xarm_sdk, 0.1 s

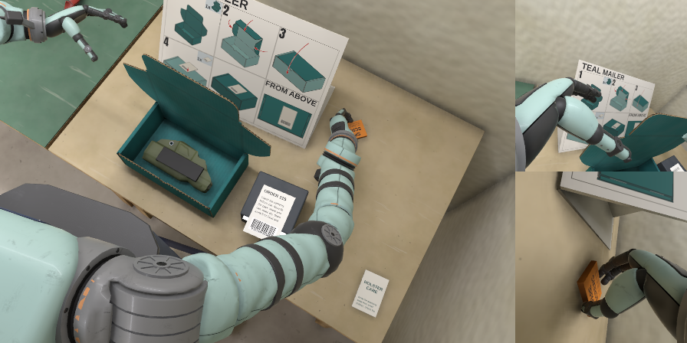R 555 -423 13, 41 -46 -78, 80 60 7, 40, tips 12 12 104, 18 66 105, 3 63 105. L 463 101 278, -17 -93 -32, -99 15 8, 81, tips 13 10 103, 18 -89 104, 3 -89 105. Camera 41 -347 1050, 31 10 -95, 32 -95 1
right.set_servo_cartesian([555.3, -423.1, 12.8, 175.2, 38.0, 123.8])
right.set_gripper_position(420)
right.move_thumb(11.9, 11.8, 104.2)
right.move_index(17.7, 65.6, 105.4)
right.move_middle(3.3, 63.0, 104.6)
left.set_servo_cartesian([462.6, 101.0, 278.3, 165.5, -70.6, -85.0])
left.set_gripper_position(850)
left.move_thumb(12.7, 10.3, 103.3)
left.move_index(17.8, -89.0, 104.3)
left.move_middle(3.4, -89.4, 105.3)

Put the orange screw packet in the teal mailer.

right.set_servo_cartesian([554.1, -423.1, 30.0, 175.2, 38.0, 123.8])
right.set_gripper_position(254)
right.move_thumb(12.9, 19.2, 103.3)
right.move_index(17.7, 59.5, 104.4)
right.move_middle(3.3, 60.6, 104.8)
left.set_servo_cartesian([462.5, 100.8, 278.3, 165.7, -70.6, -85.1])
